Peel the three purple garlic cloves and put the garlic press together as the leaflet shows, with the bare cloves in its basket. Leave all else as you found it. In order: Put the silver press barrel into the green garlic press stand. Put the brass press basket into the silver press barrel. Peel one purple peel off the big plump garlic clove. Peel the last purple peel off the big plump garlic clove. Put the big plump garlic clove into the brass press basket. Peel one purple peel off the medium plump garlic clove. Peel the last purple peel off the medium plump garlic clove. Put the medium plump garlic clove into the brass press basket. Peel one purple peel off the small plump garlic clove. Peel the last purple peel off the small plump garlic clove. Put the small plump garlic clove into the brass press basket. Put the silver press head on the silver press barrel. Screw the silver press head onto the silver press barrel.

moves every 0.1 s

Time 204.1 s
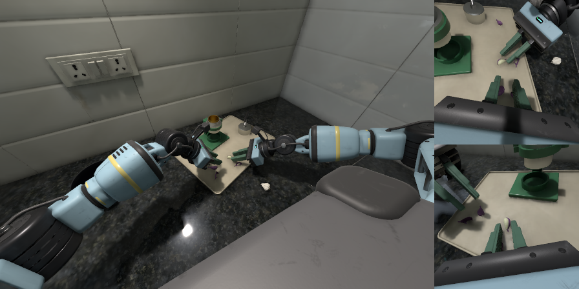C544 R521622356421558522527500596020e622556309 L502612344559574531547500412026e425574264 E473545

hold
hold
R500500500
hold
R501501500500500500497
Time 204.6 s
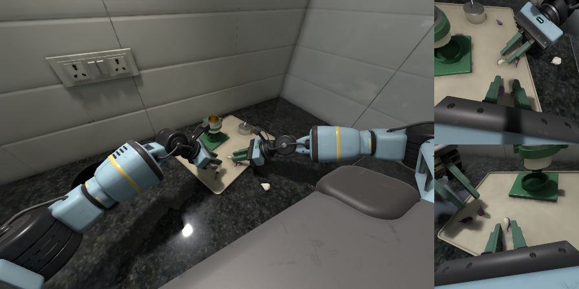C544 R520622356421557522527500596020e623557308 L502612344559574531547500412026e425574264 E473545

R501504500500500500496
R501506500500501500497
hold
R500501500500500500500
hold
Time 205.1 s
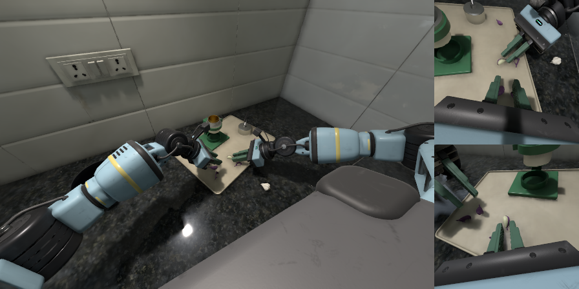C544 R521624356421557522527500596014e623557308 L502612344559574531547500412026e425574264 E473545

R500501500500500500497
hold
R500501500500500500497
hold
R500501501500500499497
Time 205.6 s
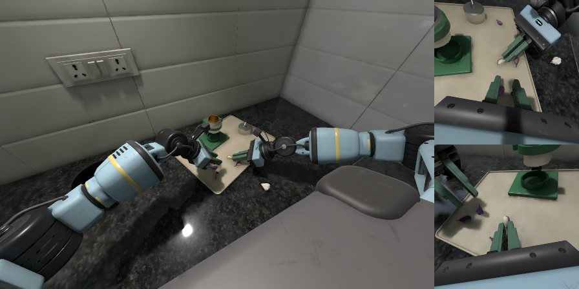C544 R521624356421557523527500596000e623557308 L502612344559574531547500412026e425574264 E473545

hold
hold
hold
hold
hold
